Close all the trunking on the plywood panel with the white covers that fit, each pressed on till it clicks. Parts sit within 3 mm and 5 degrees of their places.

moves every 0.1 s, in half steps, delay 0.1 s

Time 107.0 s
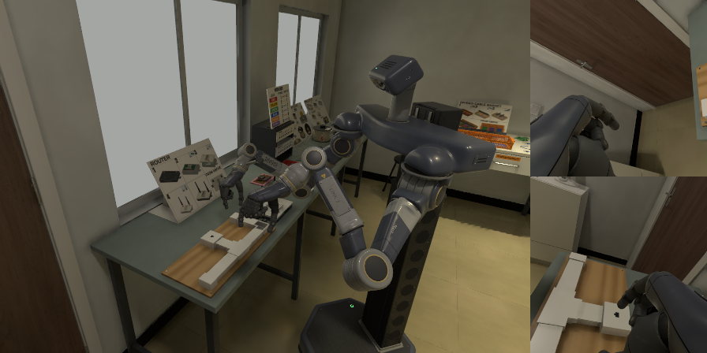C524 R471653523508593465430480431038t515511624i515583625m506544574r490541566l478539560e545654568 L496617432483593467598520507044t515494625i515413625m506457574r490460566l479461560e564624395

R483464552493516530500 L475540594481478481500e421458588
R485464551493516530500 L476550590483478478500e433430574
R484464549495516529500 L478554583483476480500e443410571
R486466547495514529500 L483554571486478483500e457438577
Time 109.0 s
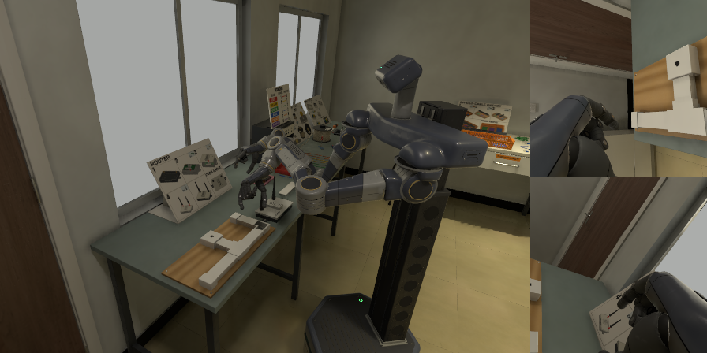C524 R480637582459585466425448460038t515511624i515583625m506544574r490541566l478539560e571657590 L494638500510584446598500517044t515494625i515413625m506457574r490460566l479461560e538604454

B465473435
B469476442
B475480454
B483486469
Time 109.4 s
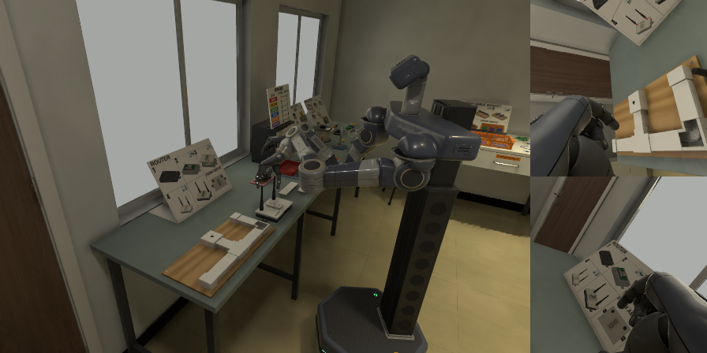C524 R510637621453585474419447474038t515511624i515583625m506544574r490541566l478539560e601657612 L507638538499584445600500499044t515494625i515413625m506457574r490460566l479461560e543604485

B492493485
B496495490
B494488480
B488477464
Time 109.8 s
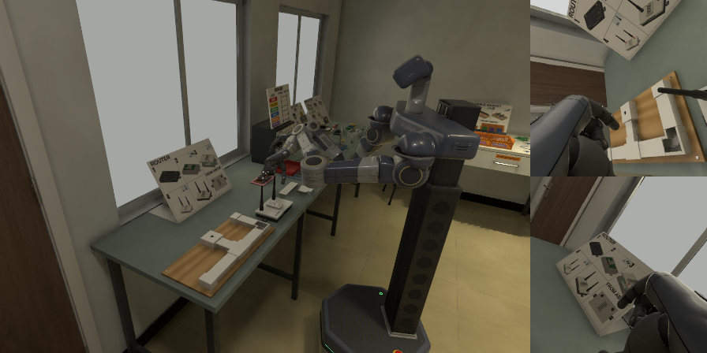C524 R518637631453585477417448479038t515511624i515583625m506544574r490541566l478539560e612657619 L511639548497584446600500493044t515494625i515413625m506457574r490460566l479461560e545604495

B483468450
B479462440
B476459434
B476459433
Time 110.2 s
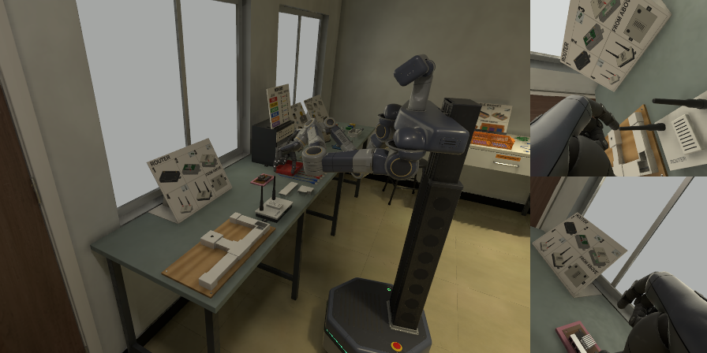C524 R547637664449585485415448493038t515511624i515583625m506544574r490541566l478539560e634657634 L527638583488584447597500477044t515494625i515413625m506457574r490460566l479461560e550604522

B478462437
B482467446
B486475458
B491484474
